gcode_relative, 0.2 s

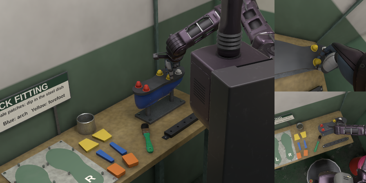R 517 -37 161, 1 1 -100, 96 -27 0, 8, tips 8 24 104, 17 52 106, 5 38 53, -9 36 47, -18 35 43. Base. Camera -838 569 959, 82 -28 -50, -35 -93 -5

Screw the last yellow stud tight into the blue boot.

G91 G1 X0.2 Y0.7 Z0.1 A0.2 B0.0 C1.1 S11.5
M100 (thumb) -4.8 -8.9 1.1
M100 (index) -0.2 10.2 2.3
